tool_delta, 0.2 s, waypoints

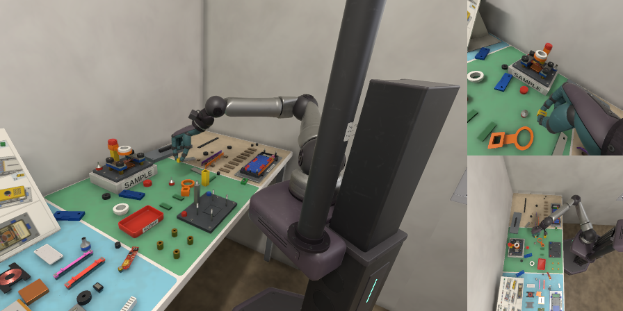R -181 384 818, -10 97 -24, -92 0 38, 1, tips 15 35 124, 16 57 126, 6 45 63, -10 42 56, -22 42 51. Base. Camera 487, 3 41 91, 100 -6 0

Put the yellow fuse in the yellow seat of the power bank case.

R448460486501500499499t501510497i501491497m500500500r500500500l501499501 B500500500
